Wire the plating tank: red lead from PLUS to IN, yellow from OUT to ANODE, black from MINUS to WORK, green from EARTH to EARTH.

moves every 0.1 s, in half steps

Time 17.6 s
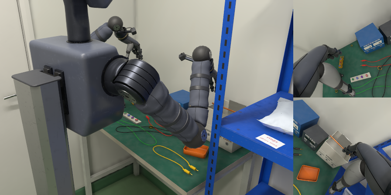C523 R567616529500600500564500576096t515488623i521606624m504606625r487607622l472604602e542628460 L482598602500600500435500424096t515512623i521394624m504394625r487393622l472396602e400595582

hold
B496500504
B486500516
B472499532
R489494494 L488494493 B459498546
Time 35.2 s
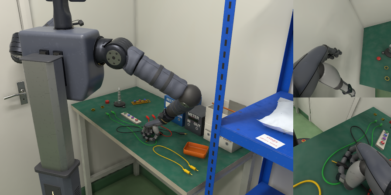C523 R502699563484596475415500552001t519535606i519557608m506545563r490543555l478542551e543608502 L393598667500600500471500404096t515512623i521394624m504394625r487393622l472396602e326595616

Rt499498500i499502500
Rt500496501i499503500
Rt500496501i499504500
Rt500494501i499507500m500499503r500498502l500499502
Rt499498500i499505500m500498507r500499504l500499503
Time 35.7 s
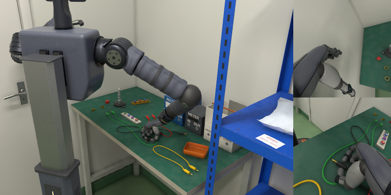C523 R502699562485596475414500552010t518529607i518564608m506544564r490542557l478541552e543608502 L393598667500600500471500404096t515512623i521394624m504394625r487393622l472396602e326595616

Rt499499500m500498507r500498507l501498506
R500496500m500500507r500500504l501499504
R502490501m500500505r500500502l500500503
R502478501r500500502l500500502
R500462500e516468497
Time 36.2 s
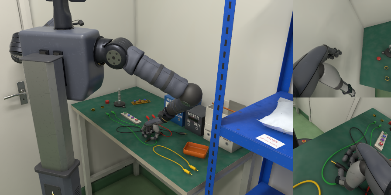C523 R502696563485596475414500552010t517529607i517566608m506543574r490541563l478540557e544607501 L394598667500600500471500404096t515512623i521394624m504394625r487393622l472396602e326595616

R498442499r500500502
R500426500r500500502l501500501
R500432500
R500452500r500499501
R500474500r500499501l500499501
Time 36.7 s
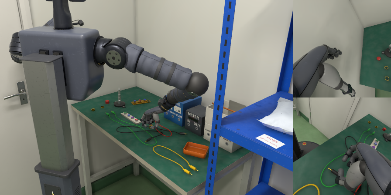C523 R502680562485596475414500552010t517529607i517566608m506543574r490541565l479540559e549595499 L393598667500600500471500404096t515512623i521394624m504394625r487393622l472396602e326595616

R500490500
R500498500
hold
Ri500499500
R502496501500496500500
R506490502500488500500
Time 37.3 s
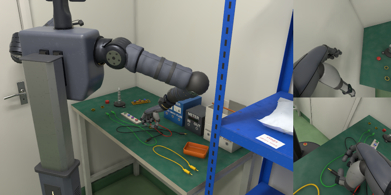C523 R503678563485596475413500550010t517529607i517565608m506543574r490540566l478539559e549594499 L393597667500600500471500404096t515512623i521394624m504394625r487393622l472396602e326595616

R514480507501476498500
R521468512499462497500
R524460515499454497500
R526458516499450497500
R529464515497448497500
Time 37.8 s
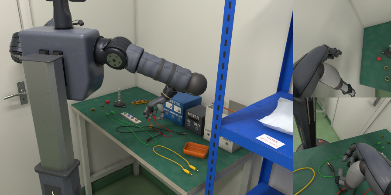C523 R510669566498596471401502512010t517529607i517565608m506543574r490540566l478539559e549597506 L393598667500600500471500404096t515512623i521394624m504394625r487393622l472396602e326595616

R529470515499448497500
R531480515499446497500
R534492517499446496500
R536504517499448496500
R538516518501448496500
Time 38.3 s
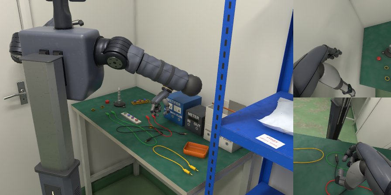C523 R520667571515596475407505462010t517529607i517565608m506543574r490540566l478539559e547603520 L393598667500600500471500404096t515512623i521394624m504394625r487393622l472396602e326595616

R538526518501448496500
R537532515501448496500
R535536515501448498500e492502540
R535538515501448498500e497492537
R535538515503448497500
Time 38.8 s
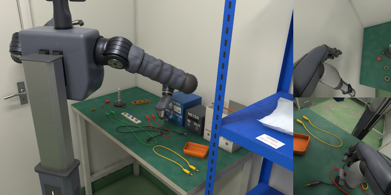C523 R531676576527595487437507423010t517529607i517565608m506543574r490540566l478539559e544606531 L393598667500600500471500404096t515512623i521394624m504394625r487393622l472396602e326595616

R531540513503446497500
R530540511503448499500
R530538511503452499500
R524530509503460499500
R517520506503474499500
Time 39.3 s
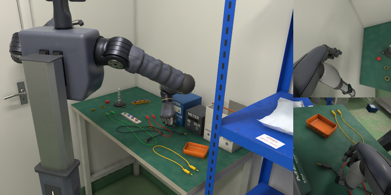C523 R538686579530595502476510403010t517529607i517565608m506543574r490540566l478539559e542607535 L393598667500600500471500404096t515512623i521394624m504394625r487393622l472396602e326595616

R509510503503486499500
hold
hold
hold
hold
R507506498
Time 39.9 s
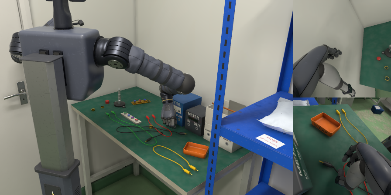C523 R539687580531595504479511403010t517529607i517565608m506543574r490540566l478539559e542607535 L393598667500600500471500404096t515512623i521394624m504394625r487393622l472396602e326595616

R518512496500498500500
R532524494
R543532494500498500500
R534536495500496500500
R518536498
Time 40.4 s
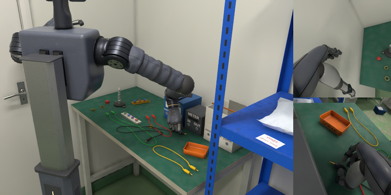C523 R548695578530595504482510402010t517529607i517565608m506543574r490540566l478539559e541609535 L394597667500600500471500404096t515512623i521394624m504394625r487393622l472396602e326595616

R505530498
R501524498
R500516500500500500500
R499510502
hold
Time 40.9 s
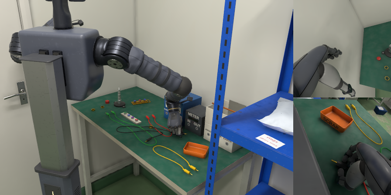C523 R548699578531595504482510402010t517529607i518564606m506543574r490540566l478539559e539611536 L393597667500600500471500404096t515512623i521394624m504394625r487393622l472396602e326595616

hold
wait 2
Rt500504500i500498502
R501504503t500505500i500497502
hold
Rt500503500i500496501
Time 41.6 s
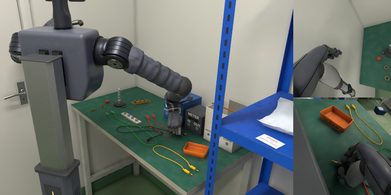C523 R548699578530595504482510402004t517533607i518561607m506543574r490540566l478539559e539611536 L393597667500600500471500404096t515512623i521394624m504394625r487393622l472396602e326595616

Ri500496501
Rt500502500i500496501
Rt500500499i500499500
Rt501506496i501494497m500500498r500500498l501501498
Rt501512492i502489493m500500497r500500497
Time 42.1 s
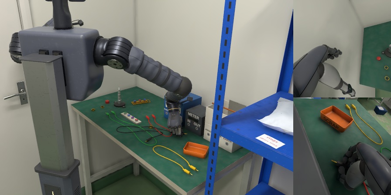C523 R548699578530595504482510402000t518535606i519558606m506543572r490540565l479539558e539611536 L393597667500600500471500404096t515512623i521394624m504394625r487393622l472396602e326595616

Rt502513492i503488493m500500497r500500497l501500497
R499502502t502513494i503487494m500500497r500500497l501500498
R500496500m500500497r500500497l500500498
R500488500t502511495i498489495m500500497r500500497l500500498
R500474500t502513493i502487493m500500497r500500497l500500498
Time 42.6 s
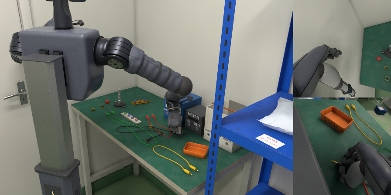C523 R548698578530595504482510402000t517536606i519557607m507543568r490540560l479540555e540611536 L393598667500600500471500404096t515512623i521394624m504394625r487393622l472396602e326595616

R500458500t502509495i502491495m500500497l500501498
R500450500t501505498i500495497m500500497r500501497l500501498
R500450500l500501498
R500468500m500501498l500501498
R500490500r500501499
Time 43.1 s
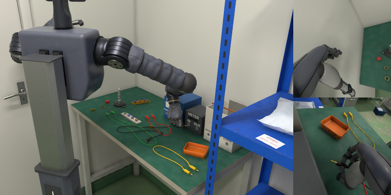C523 R548687578530595505482510402000t517535606i519558607m507544564r490541557l478541551e543606533 L393597667500600500471500404096t515512623i521394624m504394625r487393622l472396602e326595616

hold
hold
R497498497500508500500m500501499r499501499
R493496495498518499500
R488494491497532501500
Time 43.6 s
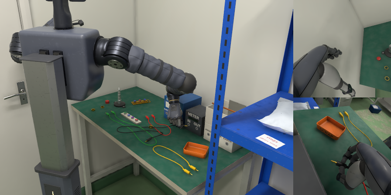C523 R547687578531595501472510404001t517535606i519558607m506545562r490542556l478541551e543606533 L393597667500600500471500404096t515512623i521394624m504394625r487393622l472396602e326595616

R481494487497544501500
R480492484497550501500
R480490484497552501500
R481490482497554501500
R481490482499554502500e509492480
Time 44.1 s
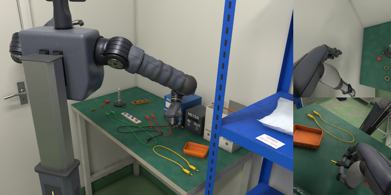C523 R541684572526595484430507429001t517535606i519558607m506545562r490542556l478541551e543607530 L393598667500600500471500404096t515512623i521394624m504394625r487393622l472396602e326595616

R481490482499554504500
R480490484499554504500t502506497i501494497r500501500
R481496482499554504500t502505497
R481502482499554502500
R481508481499554502500t501506497
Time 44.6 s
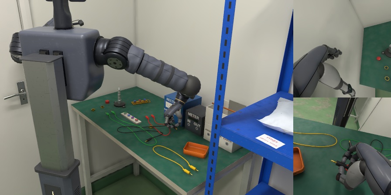C523 R535683567512595473404505473001t518535606i519557607m506545562r490543556l478541551e546605522 L393598667500600500471500404096t515512623i521394624m504394625r487393622l472396602e326595616

R481514481501554504500t501505498i500495497
R481518482501552504500
R481520481501552504500t501506497i501494496
R481522481501554503500i501495497
R483522481501552503500t501507497i501494497
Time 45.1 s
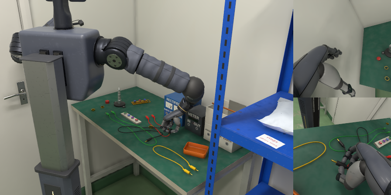C523 R530689562494595471403501524001t518535606i519557607m506545562r490543556l478541551e547603510 L394598667500600500471500404096t515512623i521394624m504394625r487393622l472396602e326595616

R485530484501544503500t501509496i501492496
R488538487501534503500t501510495i502491495
R492538493502520501500t501506498i501494497
R497534497t501505498i501495497e494514504
R500526500e496512511
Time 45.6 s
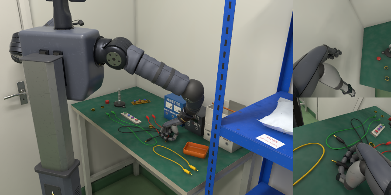C523 R527698560487596474410500544001t519535606i519557607m506545562r490543556l478541551e546604505 L394597667500600500471500404096t515512623i521394624m504394625r487393622l472396602e326595616

R500514500
R500506500
hold
hold
hold
Rt500504498i501496498
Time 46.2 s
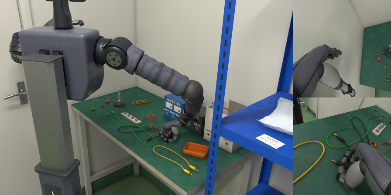C523 R527699560487596474410500544001t519535606i519558607m506545562r490543556l478541551e545605506 L393598667500600500471500404096t515512623i521394624m504394625r487393622l472396602e326595616

Rt500501499i500498499
Rt500499500i500501500
Rt500498500i499502500
Rt500496502i499503500
Rt500495501i499504500
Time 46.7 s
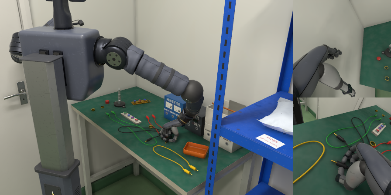C523 R527699560487596474410500544006t518532607i518561607m506545562r490543556l478541551e545605506 L393598667500600500471500404096t515512623i521394624m504394625r487393622l472396602e326595616

Rt500497500i500505500m500499505r500498503l500500503
Rt499497500m500498507r500499503l500499503
Rt499499499i500502500m500499508r500498507l501498506
R500494500m500500506r500500504
R498486499m500500505r500500504l500500503
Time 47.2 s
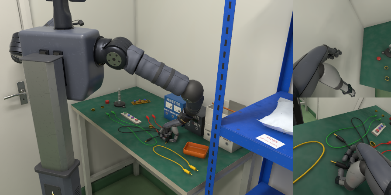C523 R527698560487596474410500544010t518529606i518565607m507544572r490541563l478539557e546605505 L393598667500600500471500404096t515512623i521394624m504394625r487393622l472396602e326595616

R498470499r500500502l500500502
R500454500i500500501r500500502
R502436501
R500426500r500499501l501500501
R500438500r500499501
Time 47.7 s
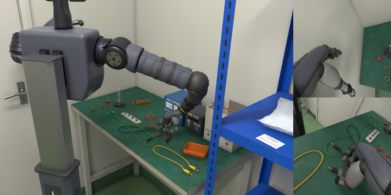C523 R527683560488596474410500544010t518529606i518565608m507543574r490541565l479539559e549594502 L393598667500600500471500404096t515512623i521394624m504394625r487393622l472396602e326595616

R500460500
R498480499
R500494500
hold
hold
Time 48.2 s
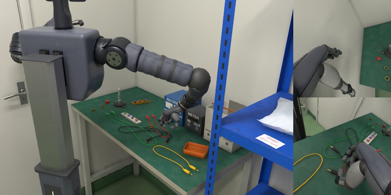C523 R527679560487596474410500544010t518529606i518565608m507543574r490540566l479539559e550591500 L394598667500600500471500404096t515512623i521394624m504394625r487393622l472396602e326595616

R498494506499508502500i500499499
R495488513501516503500t500501501
R492478523502528501500
R489468530502542501500
R485462535501548503500i500500501
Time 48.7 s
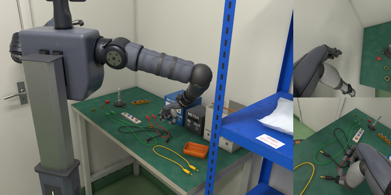C523 R525673566480596479425499566009t518530607i518564607m507543574r490540566l479539560e551586498 L394598667500600500471500404096t515512623i521394624m504394625r487393622l472396602e326595616

R484462539501550503500
R485464541502552501500
R485470541504552501500
R483480541504552501500
R483488543502550501500
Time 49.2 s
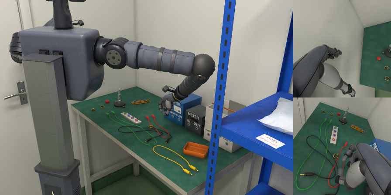C523 R520666578472596492465497593009t518530607i518564608m507543574r490540566l479539560e552576496 L393598667500600500471500404096t515512623i521394624m504394625r487393622l472396602e326595616

R485494537502542501500
R487498531502534501500
R488500528502530501500
R487502525502528501500
R487504525502528501500
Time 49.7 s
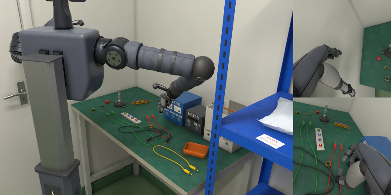C523 R516666586470595503494495600009t518530607i518564608m507543574r490540566l479539560e552578496 L393598667500600500471500404096t515512623i521394624m504394625r487393622l472396602e326595616

R487506525500526500500
R489508526500526500500
R488510532503532499500e483566494
R483514541503542499500e467602486
R481518546503550499500
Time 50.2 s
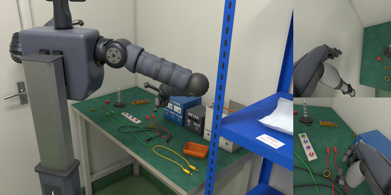C523 R512669596473595513526494596009t518530607i518564608m507543574r490540566l479539560e548594496 L394597667500600500471500404096t515512623i521394624m504394625r487393622l472396602e326595616

R482520549503554497500
R481526546503554497500
R481534542503552497500
R479540539501552498500
R480542537501552498500e402598543
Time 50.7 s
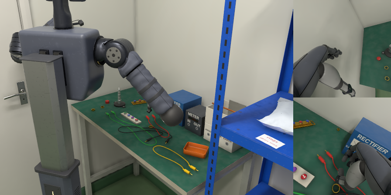C523 R508677608484595526570492571009t518530607i518564608m507543574r490540566l479539560e526628499 L393598667500600500471500404096t515512623i521394624m504394625r487393622l472396602e326595616

R480542537501552496500e404580548
R481542536501548496500
R483536530501540496500
R488526521501528498500
R493514512501516498500
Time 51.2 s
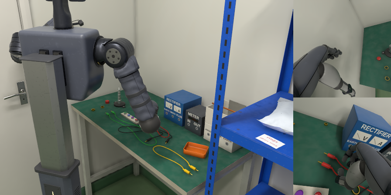C523 R504686616497595531591490541009t518530607i518564608m507543574r490540566l479539560e503644511 L393598667500600500471500404096t515512623i521394624m504394625r487393622l472396602e326595616

hold
hold
hold
hold
R497504508
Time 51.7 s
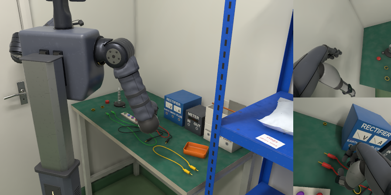C523 R504687617498595531591489540009t518530607i518564608m507543574r490540566l479539560e502645512 L393598667500600500471500404096t515512623i521394624m504394625r487393622l472396602e326595616

R493512519499502502500
R488524532
R486532540
R490534533
R493534519
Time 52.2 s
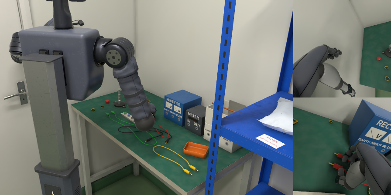C523 R501695625497595531591490539009t518530607i518564608m507543574r490540566l479539560e497646520 L393598667500600500471500404096t515512623i521394624m504394625r487393622l472396602e326595616

R497530508
R500526500
R501518498
R498510499e504500501
R501508498t500499500
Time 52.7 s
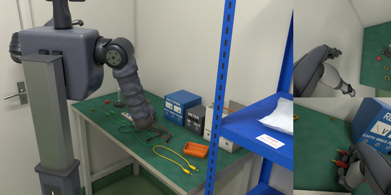C523 R501699625497595531591490539008t518531606i518564608m507543574r490540566l479539560e496647521 L393597667500600500471500404096t515512623i521394624m504394625r487393622l472396602e326595616

hold
hold
Rt500498502
Ri500499500
R500506500496502505500t500500501i500498499
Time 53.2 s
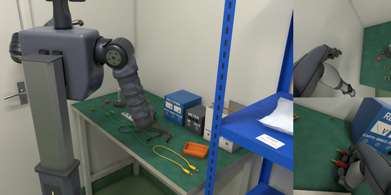C523 R501699625497595531592491539008t518531605i518564608m507543574r490540566l479539560e496647521 L393597667500600500471500404096t515512623i521394624m504394625r487393622l472396602e326595616

R502504501493502514500t500503500i501495498m500500498r500500499l500500499
R502504501493500514500t500507498i501492496m500500497r500500497l500500497
Rt501512495i502488494m500500497
Rt501513494i502489494m500500497r500500497l501500497
Rt500508498i501493498m500500497r500500497
